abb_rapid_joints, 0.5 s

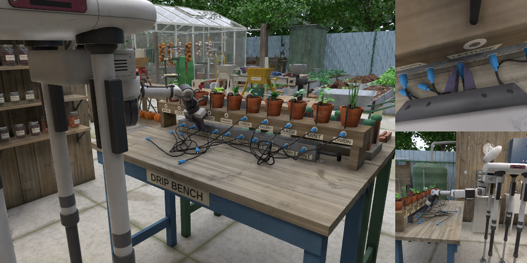R joints -70 92 94 96 -76 -59 -31, 843 204 55, 50 1 -87, 1 -100 0, 13. Torso joints 606. Base. Camera -272 -781 438, 71 65 -26, 67 -74 -1
MoveAbsJ [-70.2,91.7,94.5,96.2,-76.1,-59.0,-31.2], vmax, fine, tool0;
g_MoveTo 13.2;
Set_torso [606.2];
Set_base [0.0,0.0,0.0];

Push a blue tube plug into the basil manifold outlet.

MoveAbsJ [-69.8,91.0,94.3,95.4,-74.1,-57.6,-31.7], vmax, fine, tool0;
g_MoveTo 0.3;
Set_base [0.4,0.0,0.0];
